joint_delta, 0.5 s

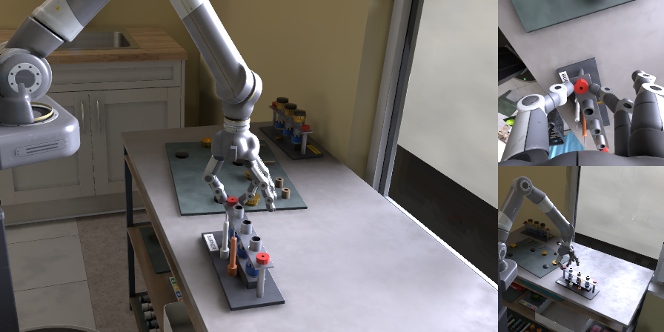R joints 7 40 -40 114 26 48 -42, 442 -312 125, 0 0 -100, 75 -66 0, 27, tips 0 -26 176, 30 98 176, 0 24 178, -30 95 176. Torso joints 815. Base. Camera -284 -1272 759, 57 71 -42, 80 -60 6

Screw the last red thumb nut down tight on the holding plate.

R500500499500500500501482t500508498i500524483m500488496r500527483 B500500500
